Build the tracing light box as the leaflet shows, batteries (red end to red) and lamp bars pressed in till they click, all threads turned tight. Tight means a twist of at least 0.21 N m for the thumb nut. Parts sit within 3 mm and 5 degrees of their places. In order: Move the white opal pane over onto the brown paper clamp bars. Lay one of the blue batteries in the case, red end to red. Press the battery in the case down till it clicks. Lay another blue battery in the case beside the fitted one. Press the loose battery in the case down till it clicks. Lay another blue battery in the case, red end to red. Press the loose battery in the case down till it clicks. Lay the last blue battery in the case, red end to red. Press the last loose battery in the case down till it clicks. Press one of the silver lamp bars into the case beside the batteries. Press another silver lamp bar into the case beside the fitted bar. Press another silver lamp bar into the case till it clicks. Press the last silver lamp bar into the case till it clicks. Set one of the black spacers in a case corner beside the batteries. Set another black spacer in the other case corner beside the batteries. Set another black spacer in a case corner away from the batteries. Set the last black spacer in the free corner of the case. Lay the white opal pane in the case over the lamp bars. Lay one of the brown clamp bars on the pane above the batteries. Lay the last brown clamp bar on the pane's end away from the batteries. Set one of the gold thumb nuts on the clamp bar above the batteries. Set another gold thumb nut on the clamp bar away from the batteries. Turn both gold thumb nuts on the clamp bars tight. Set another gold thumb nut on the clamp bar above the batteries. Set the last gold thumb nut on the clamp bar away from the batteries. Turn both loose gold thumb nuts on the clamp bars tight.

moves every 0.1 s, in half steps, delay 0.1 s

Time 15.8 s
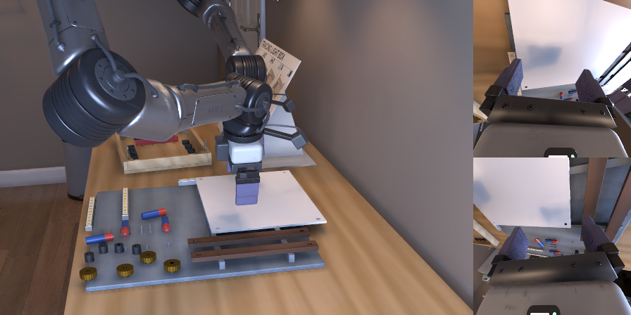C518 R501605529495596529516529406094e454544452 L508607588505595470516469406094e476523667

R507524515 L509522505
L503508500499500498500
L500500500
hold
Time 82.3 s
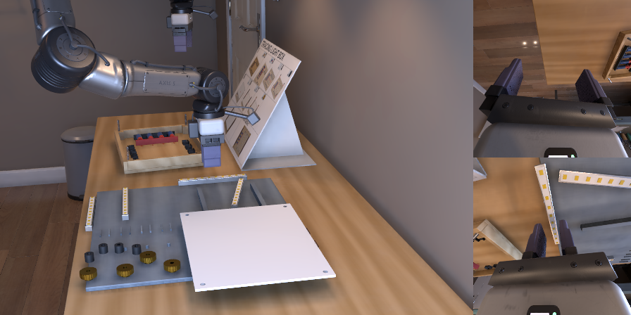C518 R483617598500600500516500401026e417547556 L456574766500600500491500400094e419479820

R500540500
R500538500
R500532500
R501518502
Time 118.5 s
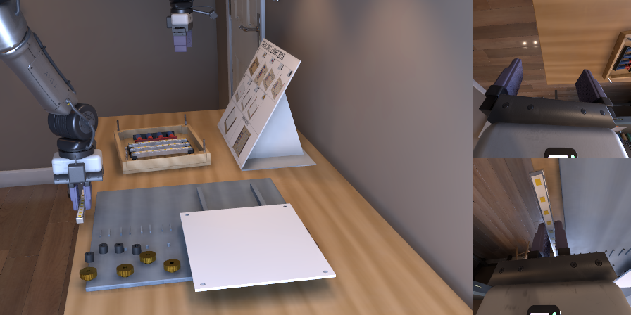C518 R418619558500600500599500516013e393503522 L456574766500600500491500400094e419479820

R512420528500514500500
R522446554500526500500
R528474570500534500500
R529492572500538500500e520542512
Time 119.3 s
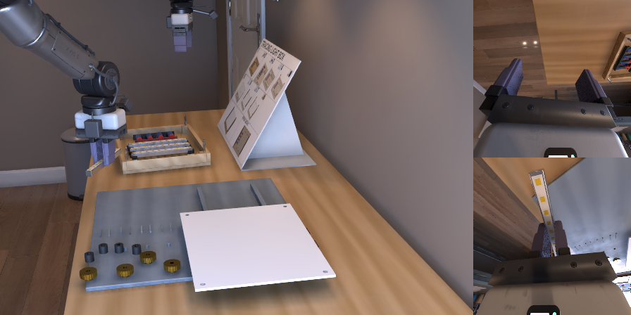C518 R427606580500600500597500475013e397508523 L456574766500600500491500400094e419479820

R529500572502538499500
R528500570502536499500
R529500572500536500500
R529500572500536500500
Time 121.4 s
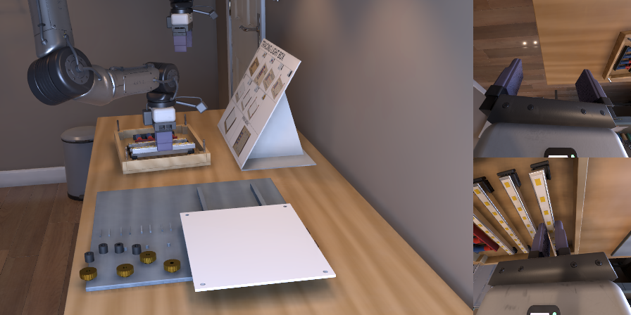C518 R451618639499600500525500403013e410557570 L456574766500600500491500400094e419480820

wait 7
R500512500
R500524500500502497500
R498526501
R500520500
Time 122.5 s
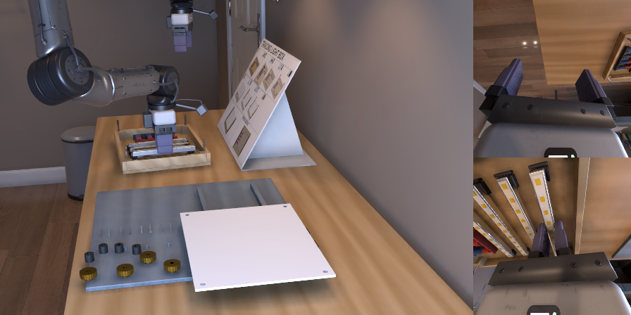C518 R451621639500600500525500403013e410558571 L456574766500600500491500400094e419480820

Re507498499
R502504499500500500500
hold
hold
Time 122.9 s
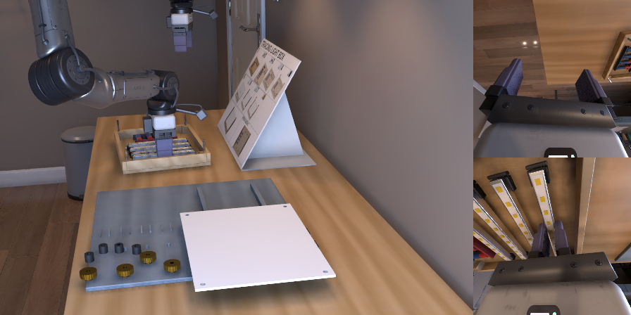C518 R451623639500600500524500403013e411557571 L456574766500600500491500400094e419479820

hold
hold
R500506500
R500512500
R500514500
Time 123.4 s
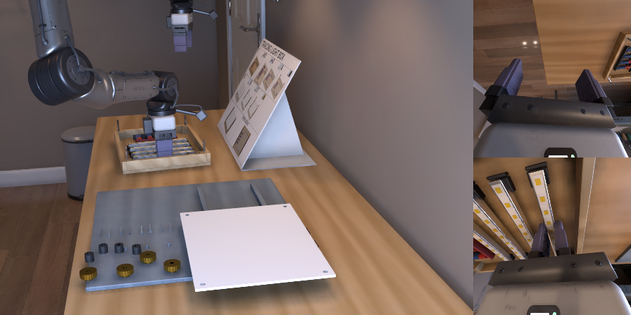C518 R451624639500600500525500403013e410558571 L456574766500600500491500400094e419479820

R500516500
hold
hold
R500506500
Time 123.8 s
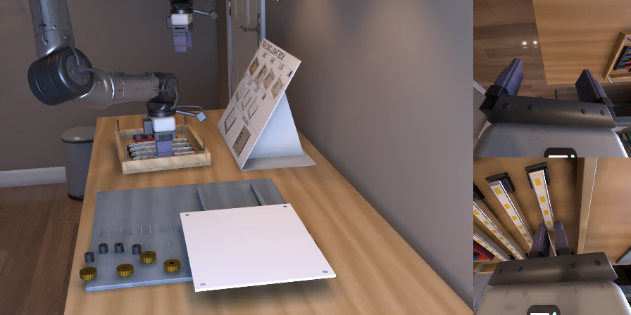C518 R451624639500600500525500403013e410558571 L456574766500600500491500400094e419479820

R500498500
R500496500
hold
hold
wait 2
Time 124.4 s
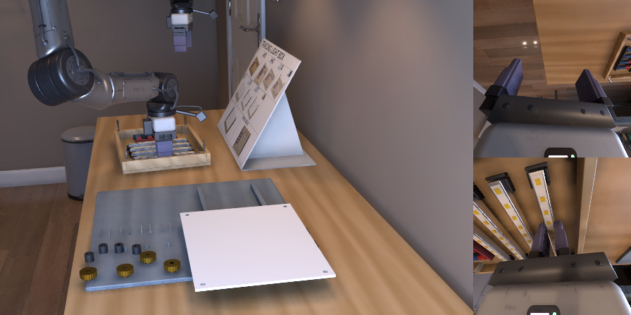C518 R451624639500600500525500403013e410558571 L456574766500600500491500400094e419480820

R500496500500500500512
hold
hold
hold
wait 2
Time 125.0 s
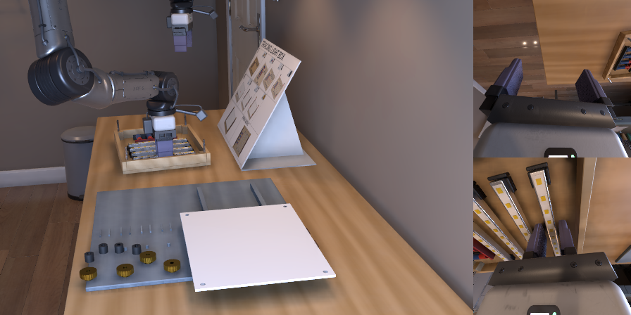C518 R451624639500600500525500403025e410558571 L456574766500600500491500400094e419479820

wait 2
R500478500
R500450497
R500424484
R498416466500502500500
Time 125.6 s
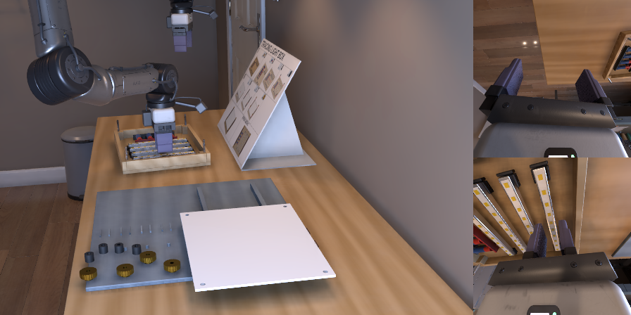C518 R451617639500600500525500403025e411557570 L456574766500600500491500400094e419479820

R496442431500504500500
R495476401498504501500
R493496385498506501500e473440412
R496500383500506500500
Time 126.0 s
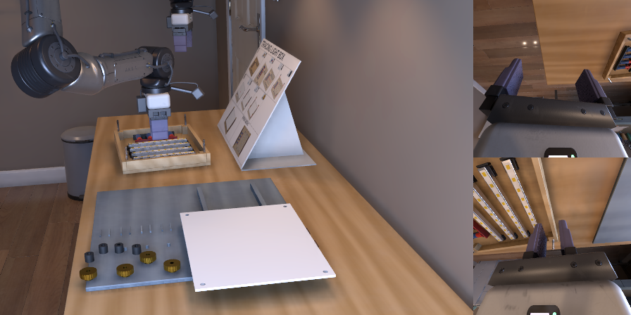C518 R450606620500600500521500402025e406546552 L456574766500600500491500400094e419479820

R496500383500506500500
R494500384500506500500
R494500384
R494500384500504500500
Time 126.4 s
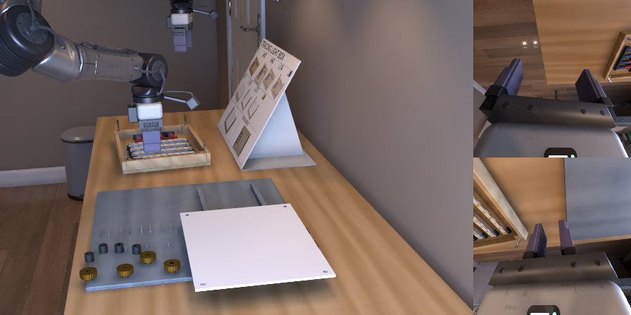C518 R449606595500600500518500402025e400531537 L456574766500600500491500400094e419479820

R494500384500506500500
R496500386500506500503
R496500386500506500500
R496500386500506500500
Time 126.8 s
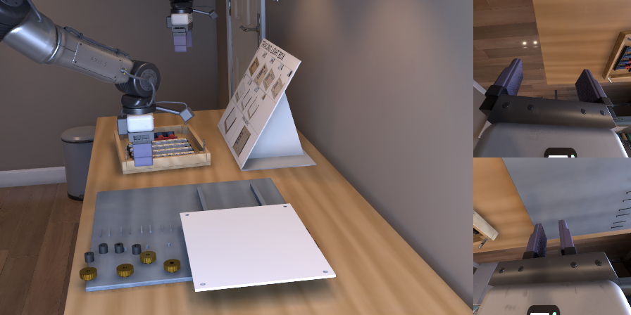C518 R448606571500600500514500401025e395516527 L456574766500600500491500400094e419479820

R494500384500506500500
R493500385500506500500
R494500384
R496500386498504501500
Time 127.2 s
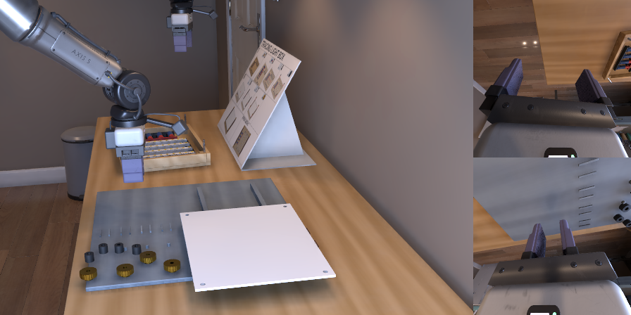C518 R446606546500600500510500400028e393503522 L456574766500600500491500400094e419479820

R494500384498506501500
R494500387500506500500
R494506387500506500500
R496516396
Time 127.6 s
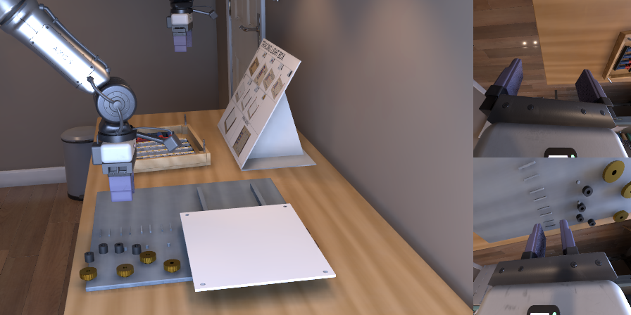C518 R445607522500600500505500400028e393498520 L456574766500600500491500400094e419479820

R497530428500504500500
R497540464
R500530490
R502512499
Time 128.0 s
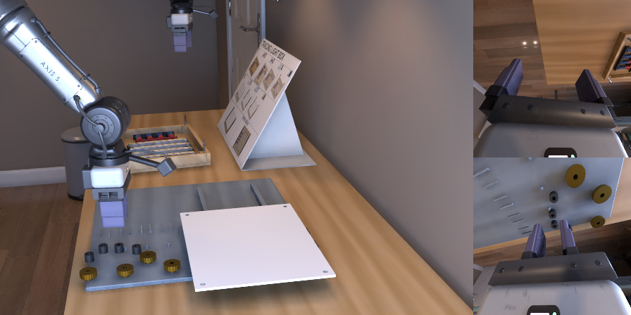C518 R444613512500600501504501400028e393504522 L456574766500600500491500400094e419479820

hold
hold
R498500501
hold
hold
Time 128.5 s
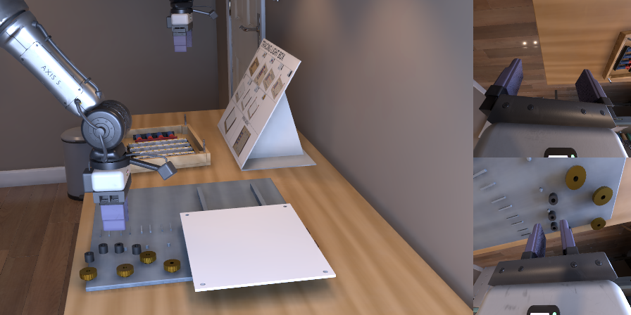C518 R444614512500600500504500400028e393504522 L456574766500600500491500400094e419479820

hold
R500512500
R500526500
R501538502
R501542502
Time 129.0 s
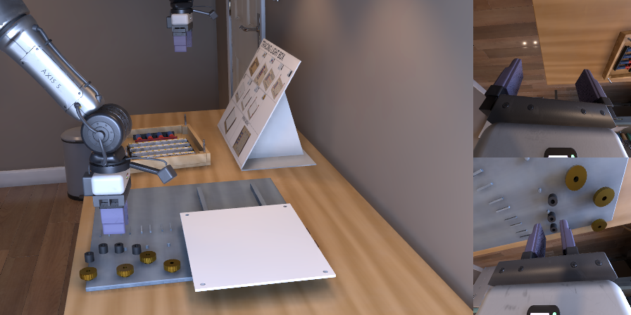C518 R444616511500600500504500400028e394507523 L456574766500600500491500400094e419479820

R500538500
R500532500
R500518500
hold
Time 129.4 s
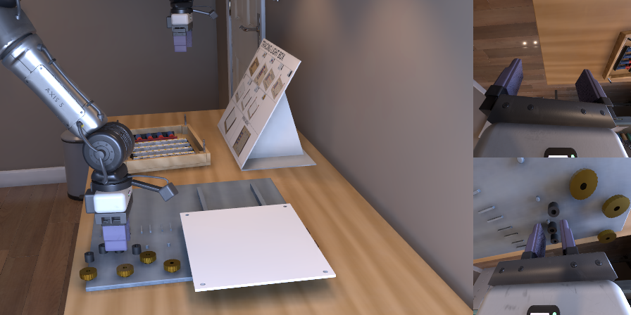C518 R444625512500600501504501400028e395515526 L456574766500600500491500400094e419479820

hold
R500500500499500498472
R500500500
hold
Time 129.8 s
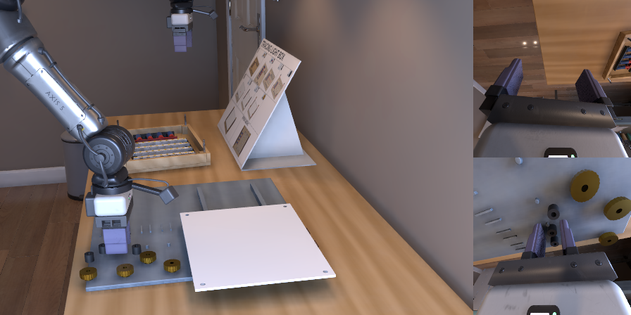C518 R444625512500600500504500400028e395515526 L456574766500600500491500400094e419479820

hold
hold
hold
hold
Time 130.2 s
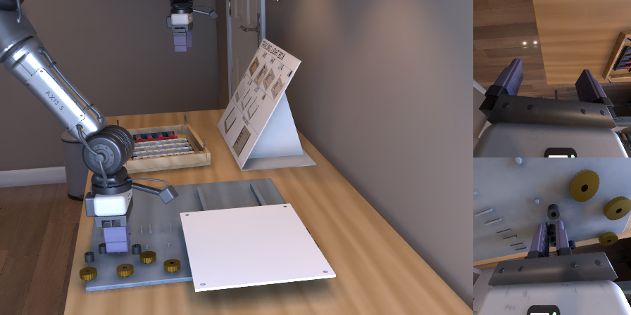C518 R444625512501600500504500400014e395515526 L456574766500600500491500400094e419479820

hold
R500478500
R500452503
R498422507
R496410524
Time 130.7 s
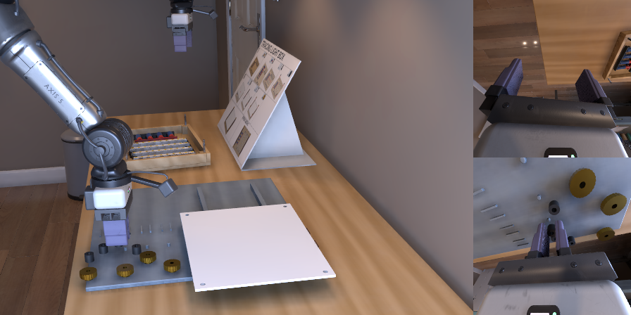C518 R444620512501600500504500400014e394510524 L456574766500600500491500400094e419479820

R489434560501500502500
R484470595
R480494616
R478500617
